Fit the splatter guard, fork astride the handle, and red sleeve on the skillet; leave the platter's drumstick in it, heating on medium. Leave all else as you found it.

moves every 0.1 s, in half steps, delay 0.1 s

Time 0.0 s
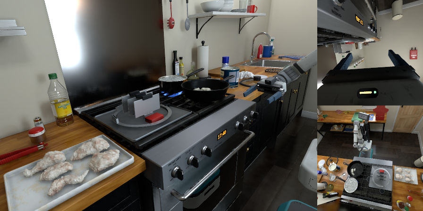C521 R604576450416531456546498411110e701501420

hold
R500496500
R500488500e500488500
R500476500e498474501
R500464500e498462501
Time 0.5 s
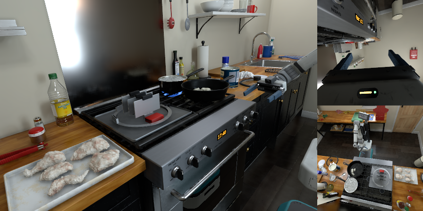C521 R604575450416531456545498411110e701500420

R500454500e503458497
R500446500e506458493
R500450500e505458496
R500456500e502458499
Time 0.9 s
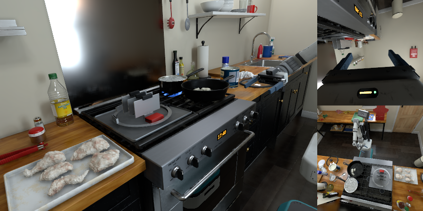C521 R604564450416531456546498411110e701491419

R500458500e500458500
R500460500e498458501
R500460500e498458501
R500460500e500458500
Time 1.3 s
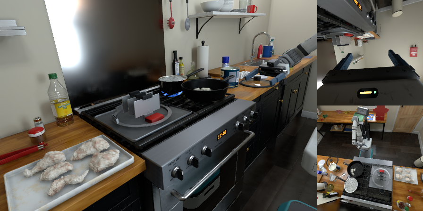C521 R604555450416531456546498411110e702482419

R500458500e500458500
R500458500e500458500
R500460500e498458501
R500460500e500458500
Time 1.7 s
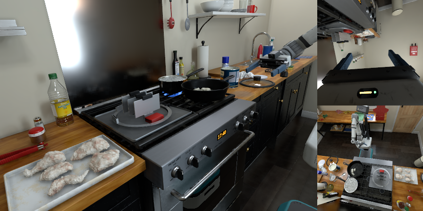C521 R604546450416531456545498411110e702474419

R500460500e500458500
R500458500e500458500
R500458500e498458501
R500464500e495458504
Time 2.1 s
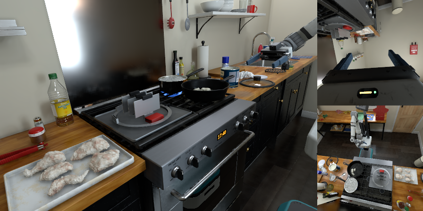C521 R604537450416531456545498411110e702465419

R500478500e493464508
R500490500e494480507
hold
hold
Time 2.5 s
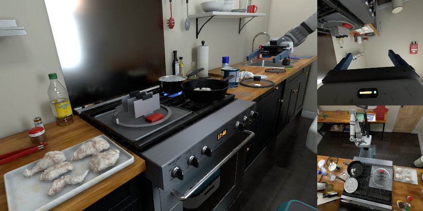C521 R604534450416531456545498411110e700457420

R500500500507496501460
R501502502516490502460
R503504501529484502460
R503506501541478503460
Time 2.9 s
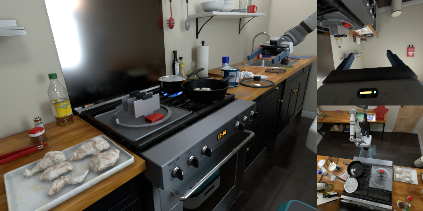C521 R604534450417533455548503413099e700457421

R503506503546474504460
R503508507548472505460
R505508511550470504467
R506506513550470504500
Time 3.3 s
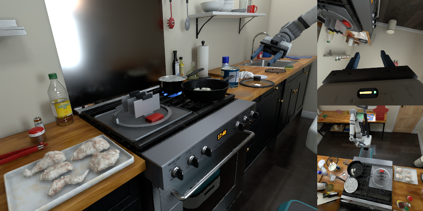C521 R605536451425547453564535432059e701457421

R505504515548470505500
R504502518548468505500
R505502522548468505500
R504500524548468505500
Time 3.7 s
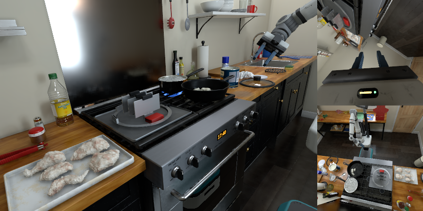C521 R606537454434561457575556465039e701458420

R505498526548468505500
R504498529547468503500
R503496531546466504500
R502492534546466504500
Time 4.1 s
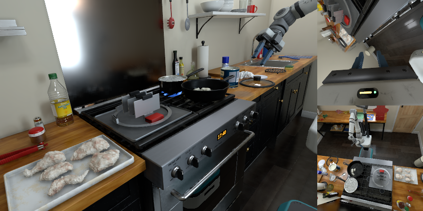C521 R607536460441573465577564506039e702458420

R502490534547466501500
R503486536547466501500
R501484537547466501500
R500482539547466501500
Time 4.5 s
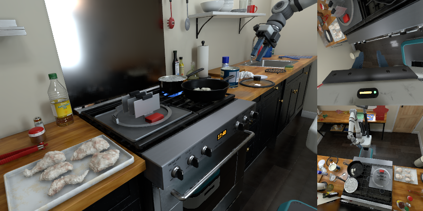C521 R607534468448582477569556546039e702458420

R499478542546464499500
R499474542545464497500
R497474543547466496500
R497470543547466496500
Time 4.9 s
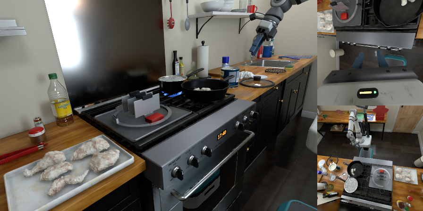C521 R607529477452588493552534578039e702458420

R497466541544466495500
R498468538540470495500
R498476529529478496500
R498482521519484498500
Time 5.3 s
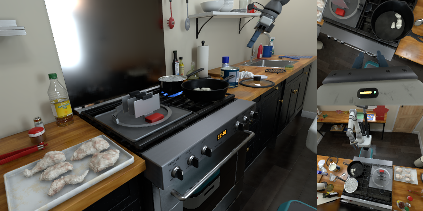C521 R606523485455589509532506595039e703458420

R498492510511492500500
hold
hold
R502500499
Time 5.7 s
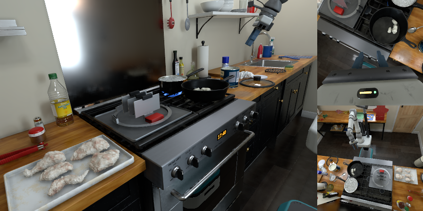C521 R606521487454588513527500596039e703458420

hold
B506500500
B516500500
B527500500
